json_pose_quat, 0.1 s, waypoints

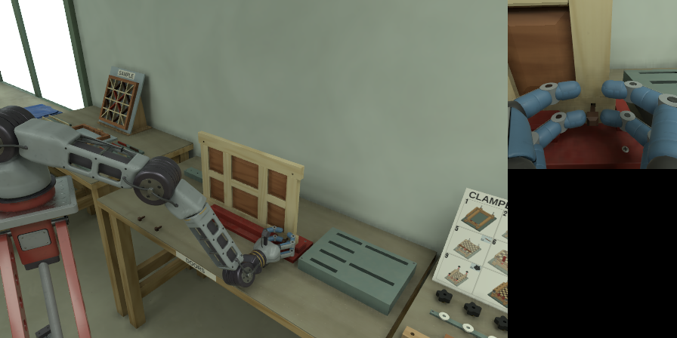R -100 -752 64, 39 -92 0, -92 -39 0, 21, tips 19 -19 131, 18 18 130, -18 16 130, -18 -15 130. Base. Camera -993 -146 872, 79 -42 -45, -46 -89 1
{"arm": {"position": [-0.100, -0.752, 0.064], "rotation": [0.391, 0.591, -0.391, 0.588], "gripper": 0.021, "thumb": [0.019, -0.019, 0.131], "index": [0.018, 0.018, 0.130], "middle": [-0.018, 0.016, 0.130], "ring": [-0.018, -0.015, 0.130]}, "base": [0.000, 0.000, 0.000]}

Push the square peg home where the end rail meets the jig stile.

{"arm": {"rotation": [0.391, 0.593, -0.389, 0.587], "middle": [-0.018, 0.017, 0.130], "ring": [-0.018, -0.020, 0.131]}}
